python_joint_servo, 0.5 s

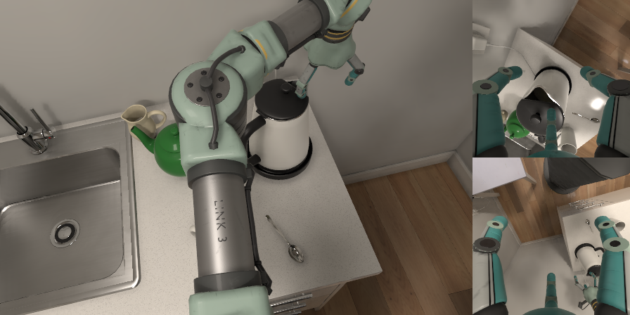R joints 120 8 -71 88 -118 146 122, 382 16 469, 0 0 -100, 0 100 0, 142, tips 0 -82 147, 71 41 147, -71 41 147. L joints 103 45 -100 64 -123 100 -86, 645 422 246, 22 12 -97, 27 -96 -5, 103, tips 0 59 146, 51 -30 147, -52 -29 147. Torso joints 487. Camera 112 255 790, 41 33 -85, 54 -84 -7
right.servo_j([2.087, 0.139, -1.238, 1.529, -2.055, 2.541, 2.137])
right.gripper.move(0.142)
right.move_thumb(0.000, -0.082, 0.147)
right.move_index(0.071, 0.041, 0.147)
right.move_middle(-0.071, 0.041, 0.147)
left.servo_j([1.793, 0.783, -1.745, 1.118, -2.144, 1.738, -1.502])
left.gripper.move(0.103)
left.move_thumb(0.000, 0.059, 0.146)
left.move_index(0.051, -0.030, 0.147)
left.move_middle(-0.052, -0.029, 0.147)
torso.move(0.487)

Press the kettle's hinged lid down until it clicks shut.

right.servo_j([2.087, 0.140, -1.236, 1.532, -2.054, 2.542, 2.139])
left.servo_j([1.960, 0.797, -1.786, 1.192, -2.147, 1.890, -1.536])
left.move_middle(-0.052, -0.030, 0.147)
